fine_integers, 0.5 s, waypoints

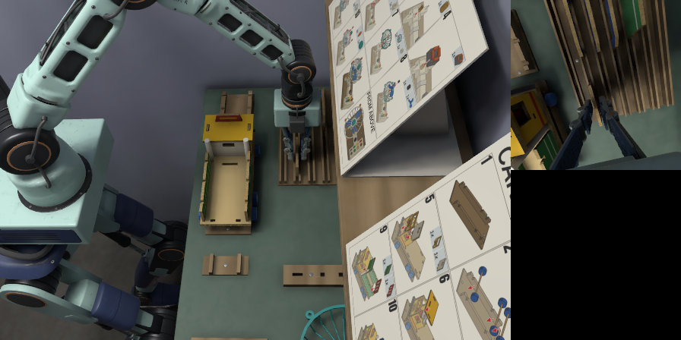R 521 168 49, 0 0 -100, 100 0 0, 17. Base. Camera 515 -562 1024, -8 57 -82, 100 3 -7
52072,16815,4924,22219,22177,-69,1750,0,0,0

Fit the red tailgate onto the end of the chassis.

52061,16817,4903,22215,22178,-65,0,-17,-18,0
